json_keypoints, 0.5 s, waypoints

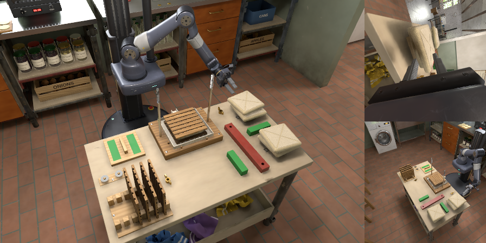R 457 475 89, 96 12 -25, 25 4 97, 41. Base. Camera 1467 -333 1055, -64 31 -70, 42 91 1
{"arm": {"points": [342.2, 460.9, 119.4, 449.9, 474.2, 59.8, 465.0, 476.4, 118.4]}, "base": [0.0, 0.0, 0.000]}

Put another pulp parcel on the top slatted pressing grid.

{"arm": {"points": [377.0, 467.2, 101.3, 485.3, 479.8, 42.8, 500.0, 481.5, 101.5]}, "base": [0.2, 0.1, 0.000]}
